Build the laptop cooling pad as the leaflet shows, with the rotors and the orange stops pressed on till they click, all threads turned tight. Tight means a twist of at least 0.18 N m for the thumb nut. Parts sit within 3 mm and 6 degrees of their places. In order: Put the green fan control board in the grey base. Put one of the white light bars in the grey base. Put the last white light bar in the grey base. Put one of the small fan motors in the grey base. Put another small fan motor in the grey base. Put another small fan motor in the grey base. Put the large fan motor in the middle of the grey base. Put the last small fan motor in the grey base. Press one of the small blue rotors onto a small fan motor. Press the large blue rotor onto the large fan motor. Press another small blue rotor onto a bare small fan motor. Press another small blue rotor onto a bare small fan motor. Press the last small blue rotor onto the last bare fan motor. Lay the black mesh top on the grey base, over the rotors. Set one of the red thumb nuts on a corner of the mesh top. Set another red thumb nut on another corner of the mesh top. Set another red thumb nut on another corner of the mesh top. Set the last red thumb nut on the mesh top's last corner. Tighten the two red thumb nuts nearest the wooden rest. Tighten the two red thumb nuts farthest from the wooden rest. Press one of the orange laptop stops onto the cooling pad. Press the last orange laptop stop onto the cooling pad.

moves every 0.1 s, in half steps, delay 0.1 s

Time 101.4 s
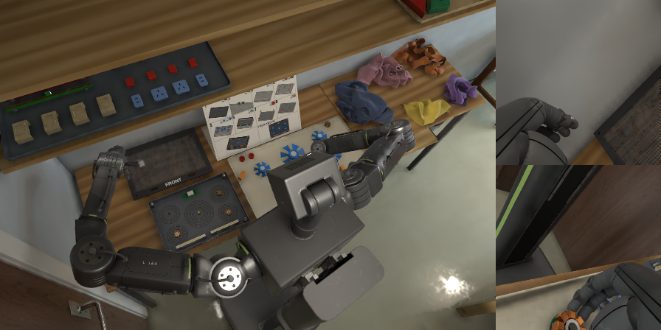C562 R572833403499600499446499416029t513518604i520559605m506560605r491534553l482533548e633739407 L406767392500600500533500406081t513510603i518411604m503410605r489410602l476412586e419707296

R459410487500502500500r500500498l500500498
R426424477500504500500t500508498m500496499r500500498l500500498e484490516
R396452469500506500500
R374478461500508500500i500496499r500500498l500501498
R365490460500508500500
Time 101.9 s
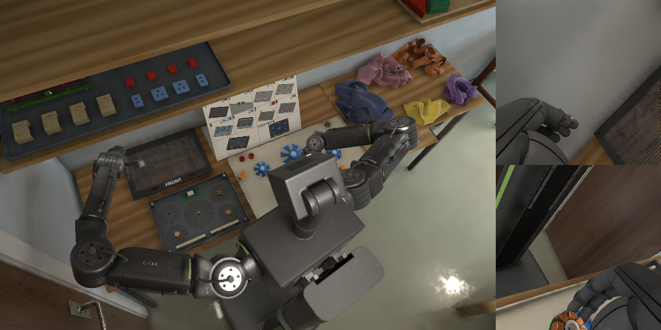C562 R561818400500600500445500417028t513518604i519559605m505559605r492533550l482533545e633735408 L406767392500600500533500406081t513510603i518411604m503410605r489410602l476412586e419707296

R363496459501508502500
R363496459501508502500r500501499l500501499e393544550
R362498457499508503500e382542545
R364498456499508503500
R363498459501508502500
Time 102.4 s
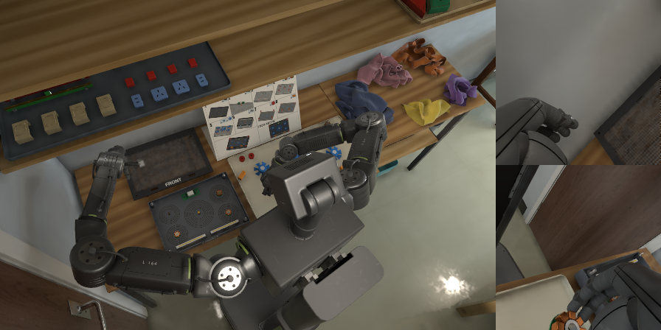C562 R532817393500600500440500420028t513518604i520559605m505559605r492534548l482535543e612745419 L406767392500600500533500406081t513510603i518411604m503410605r489410602l476412586e419708296

R365498458501508502500t500508499r500501499
R365498458501508502500
R365498458501508502500e366526498
R363498459501508502500e365522490
R363500459501508502500e366518479
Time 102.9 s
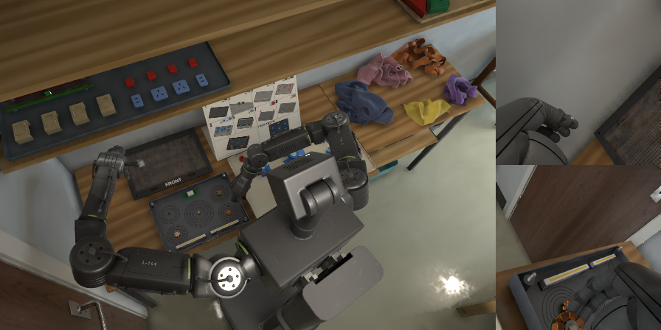C562 R503817385500600500436500423028t512518604i520559605m505559605r492535548l482535543e584753423 L406767392500600500533500406081t513510603i518411604m503410605r489410602l476412586e419708296

R363500459501510502500e371518469
R365502460501510502500e374516459
R374518461501508502500
R388536465501506504500
R424552476501504504500
